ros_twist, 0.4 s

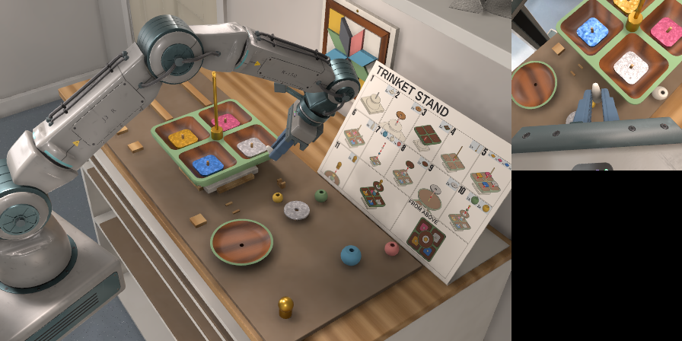R 563 -194 141, -29 46 -84, 83 56 2, 14. Base. Camera -283 -844 995, 58 49 -65, 64 -77 0

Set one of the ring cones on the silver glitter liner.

twist: {linear: {x: 0.045, y: 0.142, z: 0.010}, angular: {x: 0.78, y: 0.35, z: -0.76}}
gripper: {position: 0.000}
cmd_vel: {linear: {x: 0.000, y: 0.000}, angular: {z: 0.000}}
